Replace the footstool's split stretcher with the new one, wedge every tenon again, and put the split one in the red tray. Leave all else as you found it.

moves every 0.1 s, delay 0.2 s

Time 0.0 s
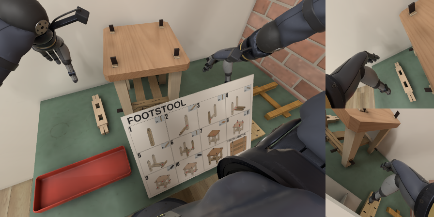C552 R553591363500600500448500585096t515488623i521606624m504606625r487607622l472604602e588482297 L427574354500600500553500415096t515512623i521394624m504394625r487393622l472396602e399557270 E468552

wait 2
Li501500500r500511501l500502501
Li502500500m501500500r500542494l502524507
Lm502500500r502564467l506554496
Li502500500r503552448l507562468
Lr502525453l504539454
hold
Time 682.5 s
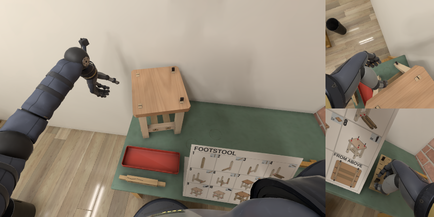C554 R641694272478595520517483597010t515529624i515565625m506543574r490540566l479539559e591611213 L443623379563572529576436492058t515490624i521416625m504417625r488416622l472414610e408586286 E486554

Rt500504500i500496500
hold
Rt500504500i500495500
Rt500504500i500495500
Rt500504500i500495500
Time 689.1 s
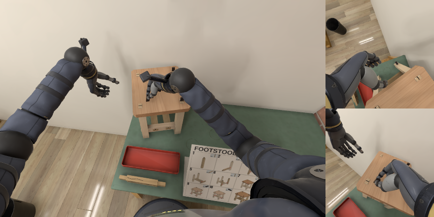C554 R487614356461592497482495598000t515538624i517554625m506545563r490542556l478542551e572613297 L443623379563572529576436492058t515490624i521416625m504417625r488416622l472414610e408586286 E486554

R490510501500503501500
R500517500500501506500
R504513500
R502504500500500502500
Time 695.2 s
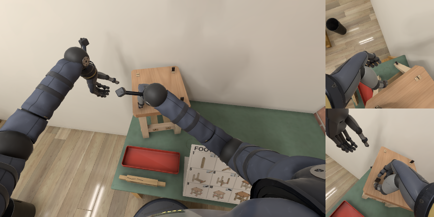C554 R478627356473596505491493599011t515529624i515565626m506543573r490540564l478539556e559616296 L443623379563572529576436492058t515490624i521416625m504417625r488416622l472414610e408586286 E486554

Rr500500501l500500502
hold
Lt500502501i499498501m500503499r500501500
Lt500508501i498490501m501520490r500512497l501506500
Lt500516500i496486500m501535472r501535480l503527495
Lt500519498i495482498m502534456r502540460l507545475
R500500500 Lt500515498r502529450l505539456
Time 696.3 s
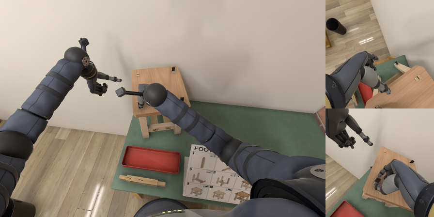C554 R478627356473596505491493599011t515529624i515565626m506543574r490540566l479539559e559616296 L443623379563572529576436492071t515512623i515395624m506457579r490460571l479462570e408586286 E486554

R500492499499500499500e501494509 L497492493504502502500t500484501i500510501
R501484498498500498500e500491514 L493484485507505504500t500484501i500512501
R507479499499499498500 L490477478509508505500t500487500i500511500
R514480500499497499500 L489474474511509505500i500510499
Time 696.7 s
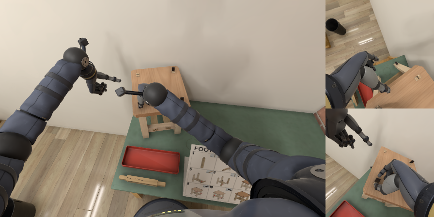C554 R478626356473596504491493599011t515529624i515565626m506543574r490540566l479539559e559615297 L442622378563572531577437490062t515505624i515400626m506457575r490460566l479461560e406586285 E486554

R527483502498495499500 L489472472512509505500i500504500
R540488504497494499500 L490472472512509506500t500488500i500507500m500500499r500500499l500500499
R549490505498493498500 L491474475511508506500t500496500i500503500r500500501
R552491504498494497500 L491477478509508505500t500490500i500510500r500500499
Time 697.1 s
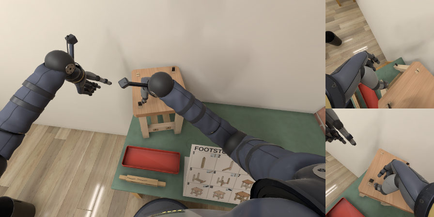C554 R484617356475597501487496599011t515529624i515565626m506543574r490540566l479539559e564612301 L438611368561571535579446472042t515493624i515414625m506457575r490460566l479461560e395587275 E486554

R551490504499495496500 L492481482508507504500t500502500i500501500r500500501
R550490504499496496500 L493485485507505503500m500500501
R550490504500496495500 L496491490504503501500
R551490503500497495500e540482493
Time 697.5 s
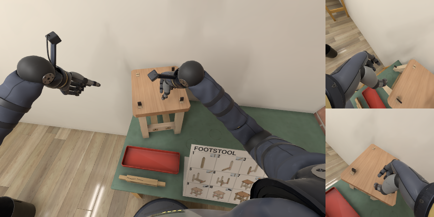C554 R505613358479598497479499598011t515529624i515565626m506543574r490540566l479539559e580608300 L433601358559571538579458455031t515484624i515421626m506457574r490460565l479461559e385585264 E486554

R551489503500498495500
R552490503500499495500
R551490503501499495500
R550490502501499494500
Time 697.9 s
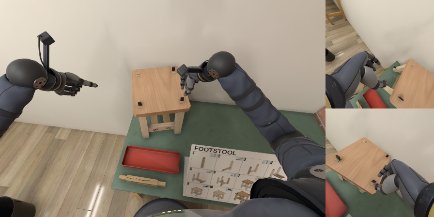C554 R527609359486599496474500597011t515529624i515565626m506543574r490540566l479539559e597601297 L432598356560570539578460452036t515488624i515418625m506457575r490460566l479461559e383585261 E486554

R550489501501499494500
R550490501501499495500
R551490501501499496500
R551490501500499495500
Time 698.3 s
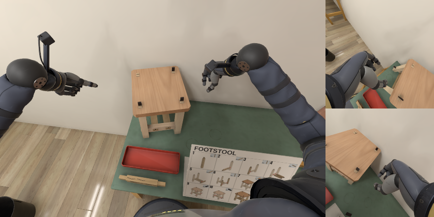C554 R549605360494600497473501596011t515529624i515565626m506543574r490540566l479539559e612593290 L432599356560570539578460452036t515488624i515418625m506457575r490460566l479461559e383585261 E486554

R551490501501499495500
R551490501501499495500e518484478
R550489500501499495500
R550490499502499495500
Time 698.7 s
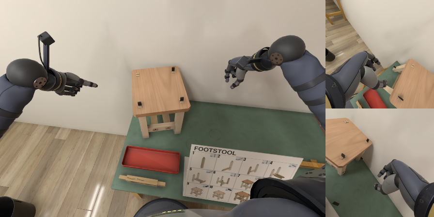C554 R571600361500600499471501596011t515529624i515565626m506543574r490540566l479539559e624583280 L432599356560570539578460452036t515488624i515418625m506457575r490460566l479461559e383585261 E486554

R551490500503499495500
R551491500503499495500
R549490499503498494500
R547491499504498494500
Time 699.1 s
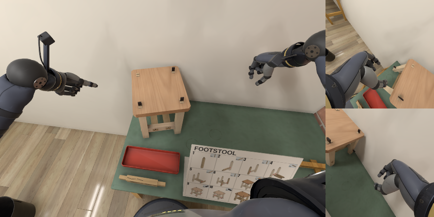C554 R593596361507600502470500595011t515529624i515565626m506543574r490540566l479539559e628580271 L432599356560570539578460452036t515488624i515418625m506457575r490460566l479461559e383585261 E486554

R542492500505498495500
R535494500505498495500
R528495500504499495500
R523496500503499496500
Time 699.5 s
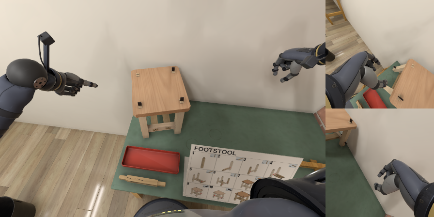C554 R614592361514599509467497594011t515529624i515565626m506543574r490540566l479539559e628583266 L432599356560570539578460452036t515488624i515418625m506457575r490460566l479461559e383585261 E486554

R513497500502499498500
R505499500
hold
hold
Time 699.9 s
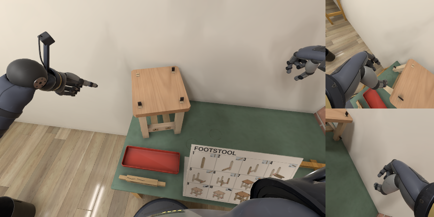C554 R624590361519597514465494593011t515529624i515565626m506543574r490540566l479539559e628584265 L432599356560570539578460452036t515488624i515418625m506457575r490460566l479461559e383585261 E486554

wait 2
B500500499
B500500495
B500500488
B500500480
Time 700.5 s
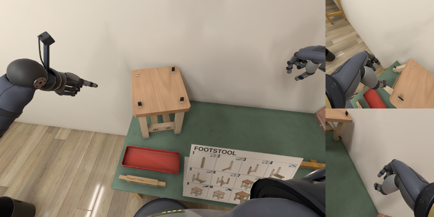C554 R624590361519597514465494593011t515529624i515565626m506543574r490540566l479539559e628584264 L432599356560570539578460452036t515488624i515418625m506457575r490460566l479461559e383585261 E486554

R501500499 B500500473
B500500466
R501500499 L501500500 B500500460
B500500454
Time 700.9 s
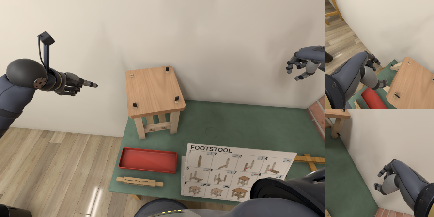C554 R624590361519597514465494593011t515529624i515565626m506543574r490540566l479539559e628584264 L433599356560570539578460452036t515488624i515418625m506457575r490460566l479461559e383585261 E486554

L501500500 B500500449
R501500499 B500500443
L501499500 B500500438
B500500433
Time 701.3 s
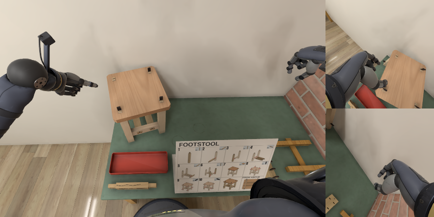C554 R624590361519597514465494593011t515529624i515565626m506543574r490540566l479539559e628584264 L433599356560570539578460452036t515488624i515418625m506457575r490460566l479461559e383585261 E486554

B500500429
B500500425
L500500500 B500500422
B500500419
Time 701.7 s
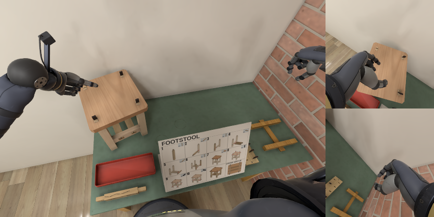C554 R624590360519597514465494593011t515529624i515565626m506543574r490540566l479539559e628584264 L433599356560570539578460452036t515488624i515418625m506457575r490460566l479461559e383585261 E486554

R501500499 B500500417
B500500415
B499500414
B499500414
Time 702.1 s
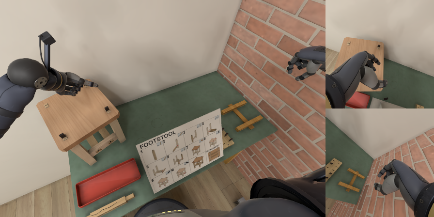C554 R624590360519597514465494593011t515529624i515565626m506543574r490540566l479539559e628584264 L433599356560570539578460452036t515488624i515418625m506457575r490460566l479461559e383585261 E486554

B500500414
B500500414
L500500500 B500500416
B500500418
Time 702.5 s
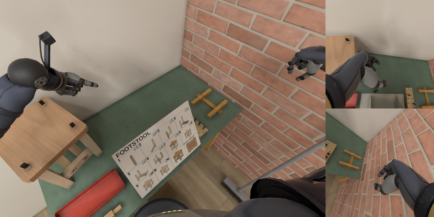C554 R624590360519597514465494593011t515529624i515565626m506543574r490540566l479539559e628584264 L433599356560570539578460452036t515488624i515418625m506457575r490460566l479461559e383585262 E486554

B500500420
B500500422
B500500426
R499499500 B500500431
